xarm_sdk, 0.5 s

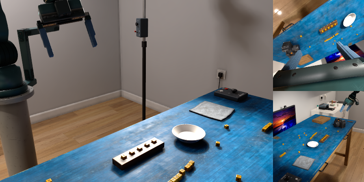R 320 -181 1112, 32 -29 -90, 85 51 14, 110. Camera 526 -831 1216, -5 94 -33, 100 5 -1
arm.set_servo_cartesian([319.6, -181.1, 1112.5, 171.0, 24.0, 117.1])
arm.set_gripper_position(850)

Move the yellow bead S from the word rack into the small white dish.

arm.set_servo_cartesian([331.6, -182.6, 1098.6, 166.8, 23.0, 106.3])
arm.set_gripper_position(572)
